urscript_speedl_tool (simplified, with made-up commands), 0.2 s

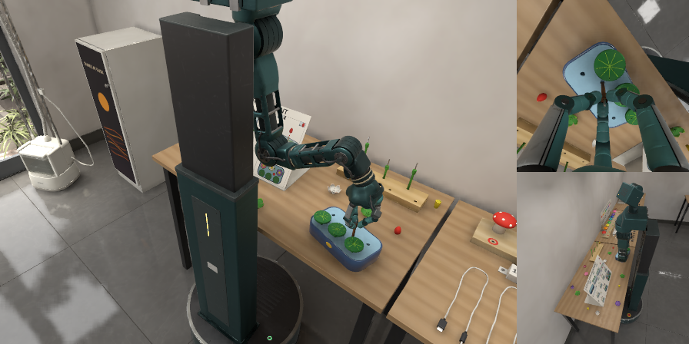R 300 720 702, -1 100 -1, -90 0 44, 7, tips 0 -11 152, 13 7 152, -9 5 152. Base. Camera 845, 1 61 80, 100 -1 0

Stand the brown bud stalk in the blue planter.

speedl(in_tool([0.000, -0.002, 0.022, 0.00, 0.00, 0.00]), a=5)
rq_move(255)
set_thumb([0.000, 0.000, 0.000])
set_index([0.000, 0.000, 0.000])
set_middle([0.000, 0.000, 0.000])
set_base([0.000, 0.000, 0.00])
